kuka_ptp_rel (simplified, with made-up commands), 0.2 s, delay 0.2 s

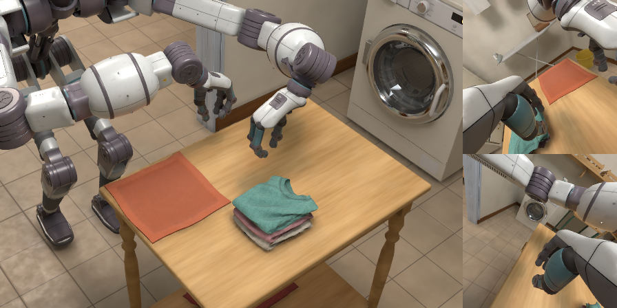R joints 126 21 -82 100 99 -63 -13, 652 184 933, 0 -2 -100, -2 100 -2, 22, tips 21 37 153, 30 79 155, 6 80 154. L joints 114 36 -56 68 103 -92 -57, 867 205 954, 0 0 -100, -2 100 0, 22, tips 21 -37 153, 30 -79 154, 6 -79 154. Torso joints 282. Base. Camera 1831 -679 2073, -59 47 -66, 60 80 3

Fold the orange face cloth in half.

R: PTP_REL {A1 0.03, A2 -0.12, A3 -0.04, A4 -0.07, A5 -0.03, A6 -0.02, A7 0.06}
R: GRIP(22.5)
L: PTP_REL {A1 -0.04, A2 0.07, A3 0.04, A4 -0.01, A5 0.05, A6 -0.01, A7 -0.08}
L: GRIP(22.2)
SET_base({forward -18.2, left -13.8, turn_left 0.37})
